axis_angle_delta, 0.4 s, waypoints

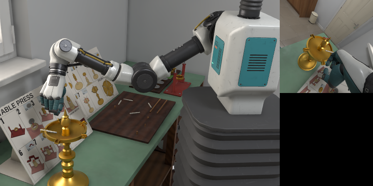R 593 -109 245, -1 -3 -100, 21 98 -3, 0, tips 18 36 106, 19 59 108, 7 43 74, -9 41 66, -22 39 60. Base. Camera 448 995 834, -12 -90 -41, -99 11 5

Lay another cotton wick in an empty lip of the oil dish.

position: -1.2 -14.5 -3.1; rotation: 0.00 -0.01 -1.00 23.9; gripper: 0.0; thumb: 0.0 0.0 0.0; index: 0.0 0.0 0.0; middle: 0.0 0.0 0.0; ring: 0.0 0.0 0.0; little: 0.0 0.0 0.0
base: 0.0 0.0 0.0
